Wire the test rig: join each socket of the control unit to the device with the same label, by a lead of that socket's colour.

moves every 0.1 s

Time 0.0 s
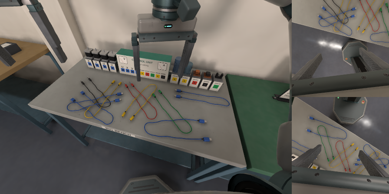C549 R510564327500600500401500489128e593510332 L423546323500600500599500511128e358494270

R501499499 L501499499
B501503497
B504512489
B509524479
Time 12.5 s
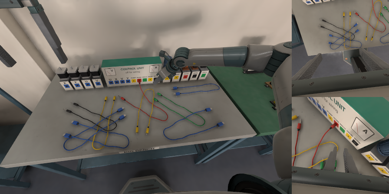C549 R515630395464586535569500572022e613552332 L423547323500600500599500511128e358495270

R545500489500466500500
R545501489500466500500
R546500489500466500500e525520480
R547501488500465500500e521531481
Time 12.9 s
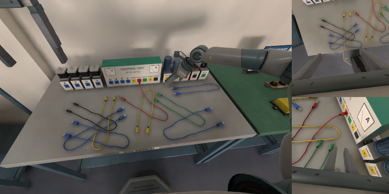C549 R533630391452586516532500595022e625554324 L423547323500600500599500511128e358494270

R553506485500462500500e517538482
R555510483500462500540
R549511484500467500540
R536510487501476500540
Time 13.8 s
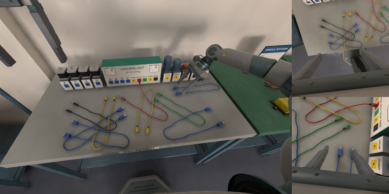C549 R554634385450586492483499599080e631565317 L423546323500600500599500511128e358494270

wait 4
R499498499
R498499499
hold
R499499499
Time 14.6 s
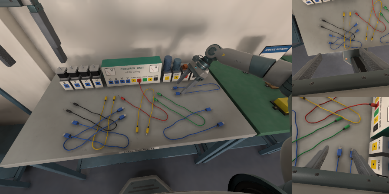C549 R554634385450586492483499599080e630565318 L423546323500600500599500511128e358494270

hold
hold
R500507499500501500460
R500517499500501500460
R500525498500501499473
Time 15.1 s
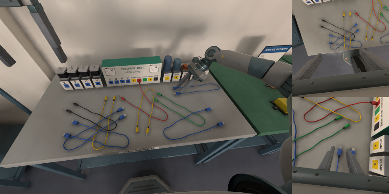C549 R554638385450586492484499599032e630566318 L423546323500600500599500511128e358494270

R499527498500501499500
R499525498
R500521499500501500500
R500514499
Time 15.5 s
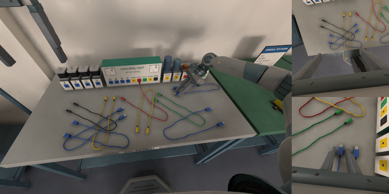C549 R554646385451587492485500599032e629570318 L423546323500600500599500511128e358494270

R500506499500500500468
R500501499500500500500
hold
hold
R500497499
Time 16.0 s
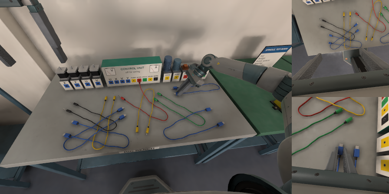C549 R554647385450587492485500599017e629571318 L423546323500600500599500511128e358494270

R500487499
R498473499500501500500
R488461500500505500500
R475457500500510500500e500479504
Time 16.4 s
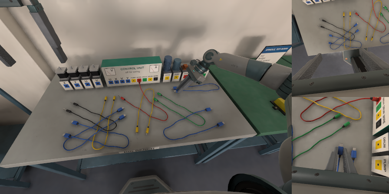C549 R552639385450587494488500599017e630568317 L423546323500600500599500511128e358494270

R457467501500518500500
R442480502500525500500
R432491503500529500500
R429496503500530501500
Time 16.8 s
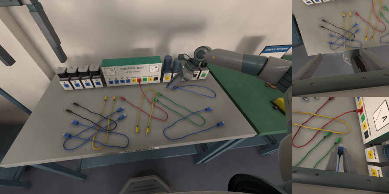C549 R533632387452587508516500599017e627563321 L423546323500600500599500511128e358494270

R429497503500531501500
R429498502500531501500
R430497502501531501500e452495532
R430498502501531501500
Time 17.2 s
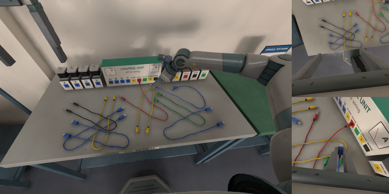C549 R509632388457587525550500587017e615562331 L423546323500600500599500511128e358494270

R431498503501532501500
R431498502500532501500
R432498502500532501500
R432498502500531500500e414505525
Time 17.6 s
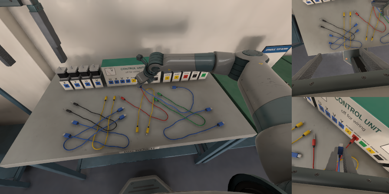C549 R485632389469587538578501563017e592563341 L423546323500600500599500511128e358494270

R433498502501531500500
R433498502501531500500
R434498501501531500500
R437500502501530500500
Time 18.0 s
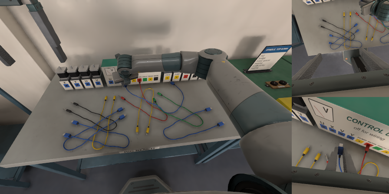C549 R465631390482587546593500536017e561565347 L423546323500600500599500511128e358494270

R448506506501524500500
R461513512501518501500
R478518516500510501500
R491518517
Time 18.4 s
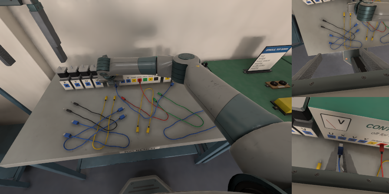C549 R450635394494587549599500512017e538568345 L424546323500600500599500511128e359494270

R499513512
hold
hold
R501499500501500500500
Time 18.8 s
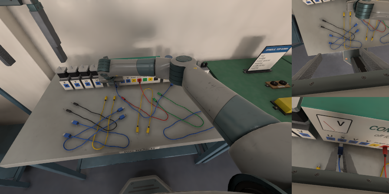C549 R449639397494587549599500511017e535570344 L423546323500600500599500511128e359494270

hold
hold
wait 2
R502498499
R503498499
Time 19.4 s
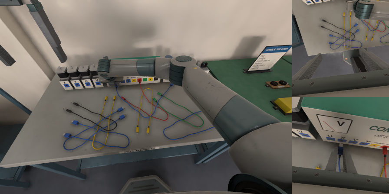C549 R449639397494587550599500511017e535570344 L423546323500600500599500511128e359494270

hold
hold
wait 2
R501498500500501500500
R500498502501501500500
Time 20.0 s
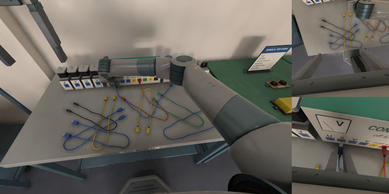C549 R450639397495587550599500511017e536570344 L423546323500600500599500511128e359494270

R500498504
R500499505
R500499506
R500499507
